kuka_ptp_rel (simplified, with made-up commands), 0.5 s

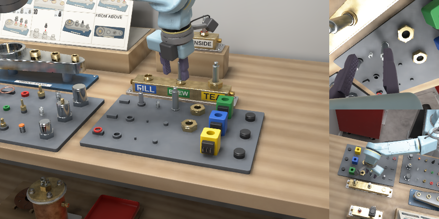R joints 10 73 -72 66 49 89 102, 606 -410 94, 16 -6 -98, -37 -93 0, 42. Torso joints 501. Camera -237 -680 496, 82 31 -49, 34 -94 -3

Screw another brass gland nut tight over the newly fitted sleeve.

PTP_REL {A1 4.35, A2 0.18, A3 1.01, A4 10.13, A5 4.20, A6 -4.47, A7 -6.94}
